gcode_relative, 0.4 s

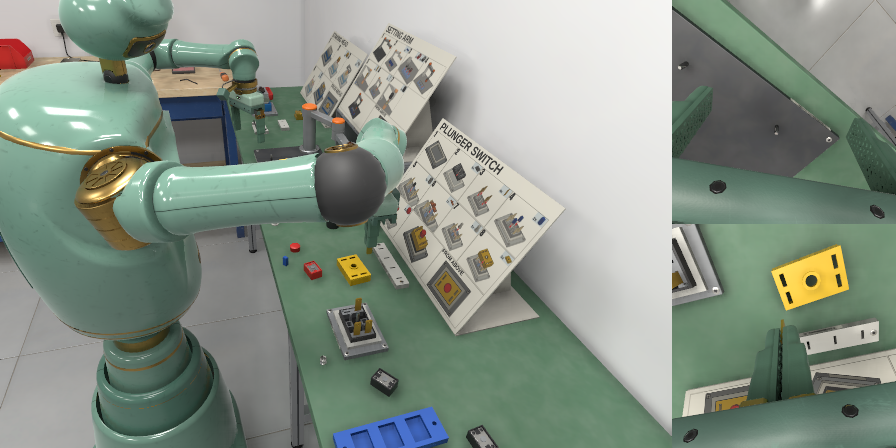R 480 -182 1013, 1 1 -100, 9 100 1, 1. L 358 401 1027, 1 0 -100, -38 93 -1, 110. Base. Camera 130 -827 1537, 32 77 -56, 93 -36 4

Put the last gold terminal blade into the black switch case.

T1 G91 G1 X-56.0 Y-61.6 Z1.9 A0.0 B0.0 C0.0 S0.3
